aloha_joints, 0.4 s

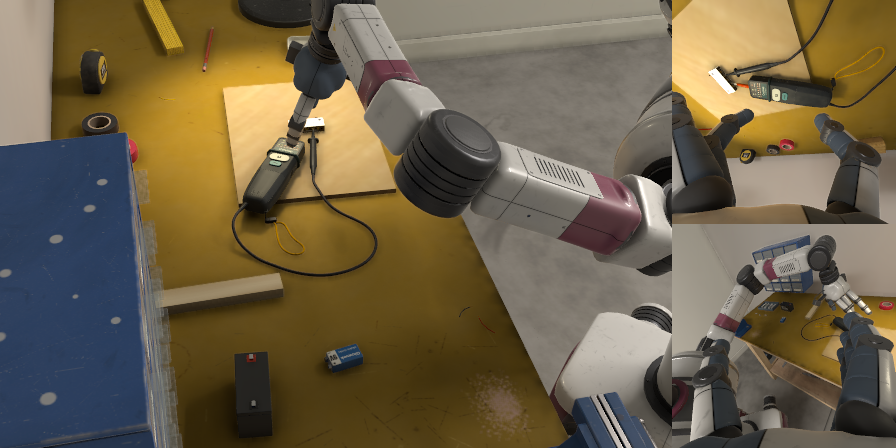R joints 167 58 72 122 -10 -32 59, 454 -30 363, 11 97 -23, 97 -15 -18, 126, tips 0 -75 145, 23 74 147, 0 74 147, -23 74 147. L joints 147 43 69 86 -75 -80 -35, 703 264 151, 32 -5 -95, -24 96 -13, 72, tips 0 46 145, 23 -103 129, 0 -43 147, -23 -102 129. Torso joints 99. Camera 16 1252 982, 40 -64 -66, -84 -54 1
[2.570, 0.750, 1.204, 1.505, -1.305, -1.400, -0.606, 0.57, 0.000, 0.046, 0.145, 0.023, -0.103, 0.129, 0.000, -0.043, 0.147, -0.023, -0.102, 0.129, 2.907, 1.019, 1.263, 2.125, -0.168, -0.561, 1.035, 1.00, 0.000, -0.075, 0.145, 0.023, 0.074, 0.147, 0.000, 0.074, 0.147, -0.023, 0.074, 0.147, 0.099]

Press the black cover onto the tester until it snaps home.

[2.563, 0.747, 1.200, 1.502, -1.307, -1.392, -0.606, 0.57, 0.000, 0.046, 0.145, 0.023, -0.103, 0.130, 0.000, -0.043, 0.147, -0.023, -0.102, 0.130, 2.904, 1.020, 1.262, 2.126, -0.168, -0.561, 1.032, 1.00, 0.000, -0.075, 0.145, 0.023, 0.074, 0.147, 0.000, 0.074, 0.147, -0.023, 0.074, 0.147, 0.099]
